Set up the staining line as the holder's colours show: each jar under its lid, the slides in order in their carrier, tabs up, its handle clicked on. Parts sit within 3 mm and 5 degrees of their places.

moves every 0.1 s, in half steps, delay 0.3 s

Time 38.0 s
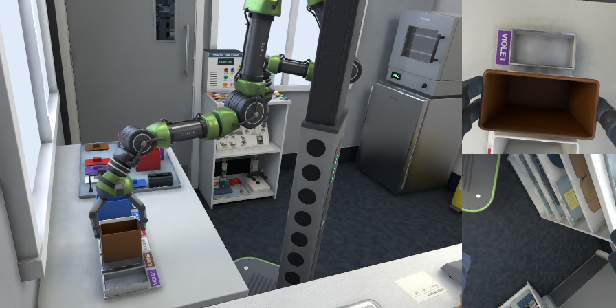C526 R531635628461592497408461506126t500425646i512574647m488574647e621575614 L441656449516594469407503463094t500556645i512445647m488445647e520591520

L502510499501498502500
L502520499
L502524499
L503524501
L503526501
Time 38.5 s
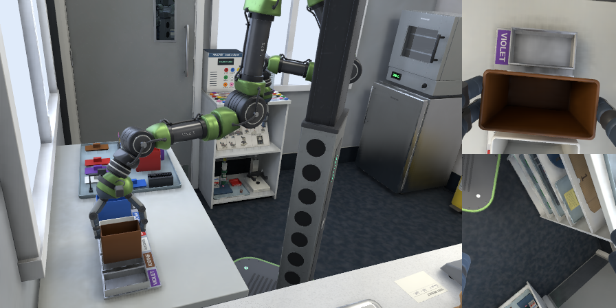C526 R531635628461592497408461506126t500425646i512574647m488574647e621575614 L441657449516594469407503463094t500556645i512445647m488445647e520591520

L503530501
L503530501
L500524500
hold
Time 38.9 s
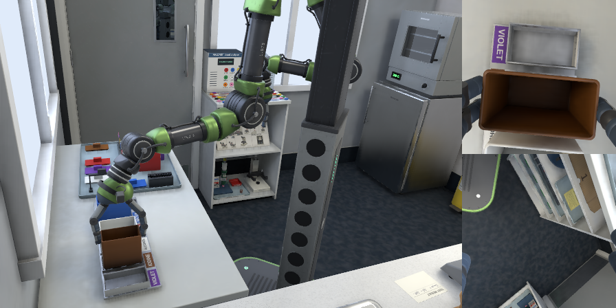C526 R531635628461592497408461506126t500425646i512574647m488574647e621575614 L442661449515594469407503462094t500556645i512445647m488445647e520591520

hold
hold
L503502501
hold
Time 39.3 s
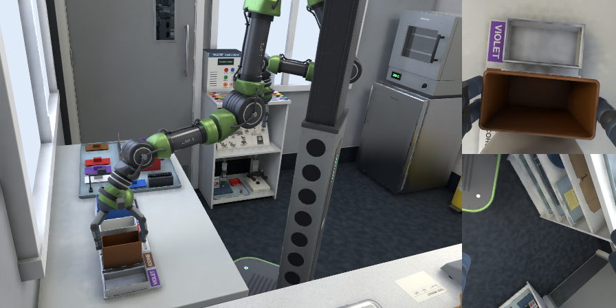C526 R531635628461592497408461506126t500425646i512574647m488574647e621575614 L442666449515594469407503462094t500556645i512445647m488445647e519591519

hold
Lt500488501i500510501m500510501
L503500501t500499500i500500501m500500501
Lt500501500i500498500m500498500
L503496501t500502500i500497500m500497500
L502474499t500503500i500497500m500497500
L500448504500502500500t500501500i500499500m500499500
L499426530500516500500t500506500i500495500m500494500
L497420563500534500500i500495500
L495438607500556500500
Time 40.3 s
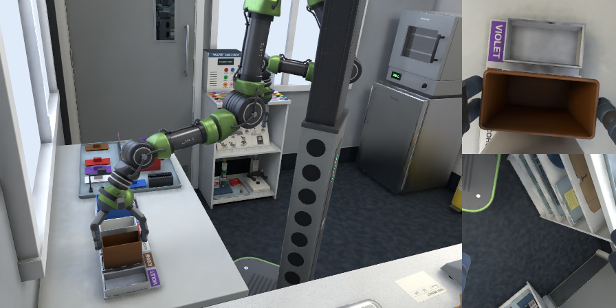C526 R531635628461592497408461506126t500425646i512574647m488574647e621575614 L442665449515594469407503462100t500559645i512442647m488442647e519591519

L493464640500574500500
L493486662500586500500
L492496669500592500500
L492500671503596501500
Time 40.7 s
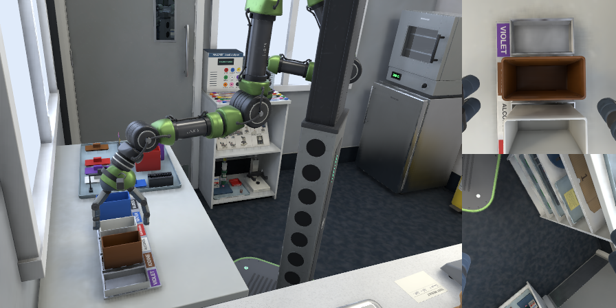C526 R531635628461592497408461506126t500425646i512574647m488574647e621575614 L441653457511594467403503477111t500565645i512437647m488437647e526592524

L493500673503596501500
L491500673503596501500
L491500672503596501500
L491502672503596501500
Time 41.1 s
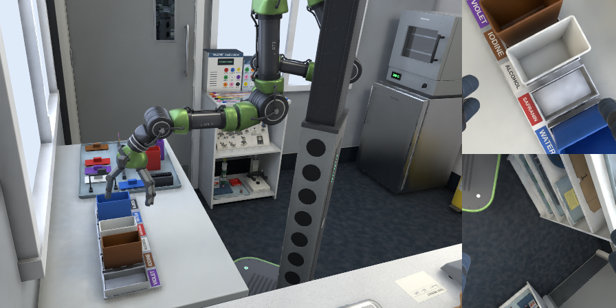C526 R531635628461592497408461506126t500425646i512574647m488574647e621575614 L439652484494594465403504526112t500565645i512437647m488436647e539590529

L489502672502596499500
L489502672502596499500
L489502672504596499500
L488500670504596499500
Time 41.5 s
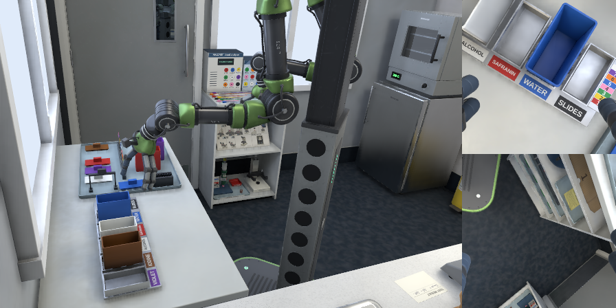C526 R531635628461592497408461506126t500425646i512574647m488574647e621575614 L437651511477594473430504571112t500565645i512437647m488436647e547589527

L486500671504596499500
L486500671502596499500
L486500671502596499500
L486500671502596499500
